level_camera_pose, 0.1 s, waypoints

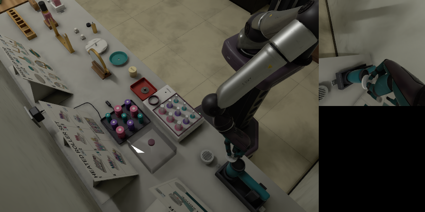R 256 853 321, -8 93 -35, 97 -1 -26, 1, tips 15 34 124, 16 55 125, 7 45 63, -10 42 56, -22 42 51. Base. Camera 1067, -1 85 53, 100 2 0
R564713330492593465597499474001t500500500i500500500m500500500r500500500l500500500 B500500500

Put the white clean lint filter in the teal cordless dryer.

R571714326492593463598500479000t502512496i502489496l501499500
